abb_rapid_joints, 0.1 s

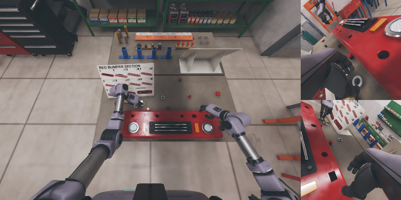R joints -20 49 114 59 -51 -22, 391 -391 143, 2 1 -100, 82 58 2, 41, tips 15 19 125, 23 74 126, 5 74 125, -11 40 66, -27 37 60. L joints 27 -4 62 34 -94 -97, 493 127 47, -1 -3 -100, 18 98 -3, 40, tips 15 -19 124, 23 -74 125, 5 -74 125, -11 -40 66, -27 -38 60. Torso joints 668. Base. Head 0 69. Camera 216 0 875, 36 0 -93, 0 -100 0
T_ROB_R: MoveAbsJ [-19.6,49.0,114.3,58.6,-50.7,-22.3], vmax, fine, tool0;
T_ROB_R: g_MoveTo 40.6;
T_ROB_R: Set_thumb [15.2,18.9,124.5];
T_ROB_R: Set_index [23.0,74.5,125.7];
T_ROB_R: Set_middle [5.0,74.5,125.2];
T_ROB_R: Set_ring [-11.3,40.2,66.1];
T_ROB_R: Set_little [-27.0,37.5,59.8];
T_ROB_L: MoveAbsJ [26.7,-4.5,61.6,34.2,-94.2,-97.2], vmax, fine, tool0;
T_ROB_L: g_MoveTo 40.0;
T_ROB_L: Set_thumb [15.3,-19.3,124.0];
T_ROB_L: Set_index [23.0,-74.5,125.2];
T_ROB_L: Set_middle [5.0,-74.3,125.1];
T_ROB_L: Set_ring [-11.3,-40.0,66.2];
T_ROB_L: Set_little [-27.0,-37.6,59.7];
Set_torso [667.6];
Set_base [0.0,0.0,0.0];
Set_head [-0.1,68.8];

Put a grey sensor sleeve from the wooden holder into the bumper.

T_ROB_R: MoveAbsJ [-19.6,49.0,114.3,58.7,-50.6,-22.3], vmax, fine, tool0;
T_ROB_R: g_MoveTo 40.8;
T_ROB_R: Set_thumb [15.2,18.6,124.6];
T_ROB_R: Set_index [23.0,74.2,125.3];
T_ROB_R: Set_middle [5.0,74.6,125.1];
T_ROB_R: Set_ring [-11.3,40.8,66.1];
T_ROB_R: Set_little [-27.0,37.2,60.1];
T_ROB_L: MoveAbsJ [27.7,-4.3,56.3,34.2,-90.4,-99.8], vmax, fine, tool0;
T_ROB_L: g_MoveTo 39.9;
T_ROB_L: Set_thumb [14.9,-18.8,124.2];
T_ROB_L: Set_index [22.9,-73.7,125.3];
T_ROB_L: Set_middle [5.0,-74.1,125.3];
T_ROB_L: Set_ring [-11.3,-39.4,66.2];
T_ROB_L: Set_little [-27.0,-37.5,59.9];
